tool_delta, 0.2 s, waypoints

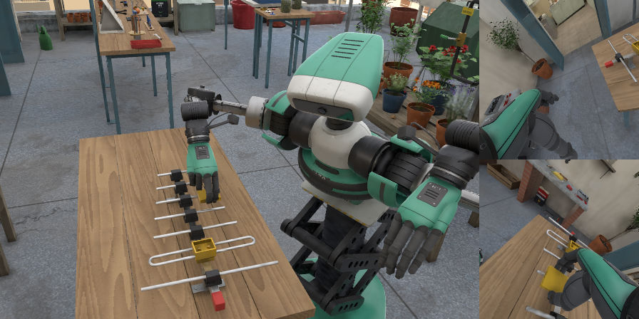R -63 633 897, 1 100 1, 25 0 -97, 41, tips 15 17 124, 24 73 125, 7 73 125, -10 42 56, -22 42 51. L 305 494 545, 0 100 0, 75 0 66, 96, tips 15 12 123, 21 -106 124, 4 -106 125, -13 -107 122, -28 -104 102. Base. Camera 758, 1 51 86, 100 -3 0

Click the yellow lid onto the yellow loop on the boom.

R484563492500499497485t502521495i499490498m500489497r500501500l501500500 L500500500500500500500 B500500500
